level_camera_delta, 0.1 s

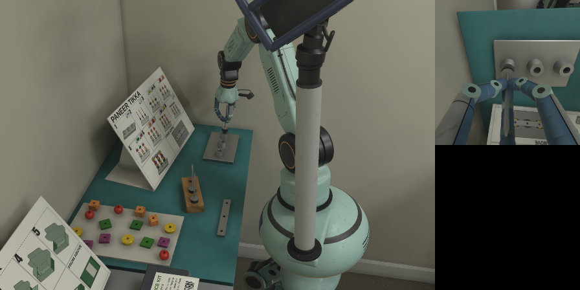R 70 875 1424, 0 100 0, -64 0 -77, 0, tips 0 -9 146, 7 4 146, -6 4 146. Base. Camera 978, 2 58 82, 100 -4 0

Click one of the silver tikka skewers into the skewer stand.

R499510500500500500499t500507497i493494495m507495495 B500500500
